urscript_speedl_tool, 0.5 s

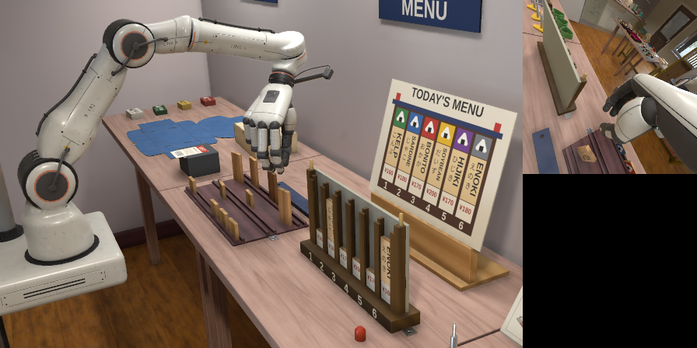R 6 530 1458, 0 100 -1, -47 -1 -88, 27, tips 21 42 177, 33 90 178, 9 90 178, -14 57 94, -30 55 85. Base. Camera 732, -3 36 93, 100 8 0

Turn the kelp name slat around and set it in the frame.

speedl(in_tool([-0.054, -0.118, 0.065, 0.01, 0.00, 0.69]), a=5)
rq_move(205)
set_thumb([0.000, 0.000, 0.000])
set_index([0.000, 0.000, 0.000])
set_middle([0.000, 0.000, 0.000])
set_ring([0.000, 0.000, 0.000])
set_little([0.000, 0.000, 0.000])
set_base([0.000, 0.000, 0.000])
